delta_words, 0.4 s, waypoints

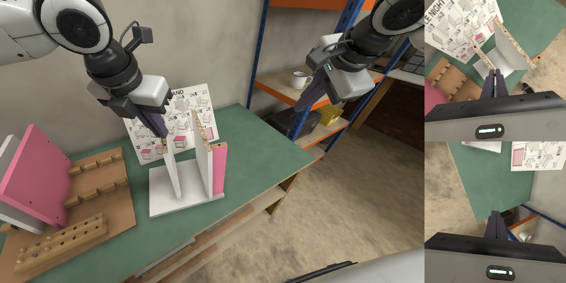R 249 229 387, 2 87 49, -19 -47 86, 0. L -134 260 311, 7 94 34, 97 0 -23, 6. Base. Head -15 43. Camera 591, 0 69 73, 100 0 0

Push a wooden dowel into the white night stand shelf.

R right 0 open 5 L right 1 down 18 away 1 close 6 B500500500
